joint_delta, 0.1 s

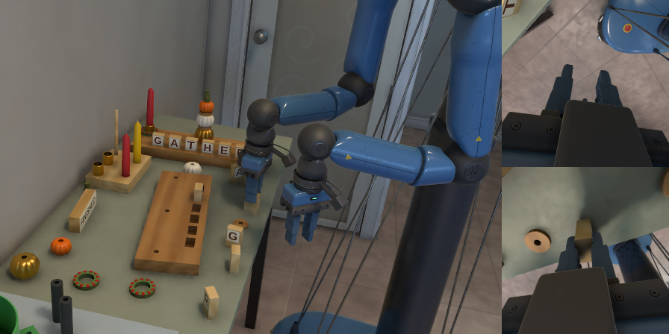R joints -28 -5 98 0 -94 60, 367 -62 50, 0 0 -100, -53 -85 0, 19. L joints -5 -19 120 0 -101 -67, 319 195 102, 1 0 -100, -95 -31 0, 33. Torso joints 792. Base. Camera 685 1208 803, -21 -86 -46, -98 18 11

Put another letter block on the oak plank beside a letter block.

R500499513500488500494
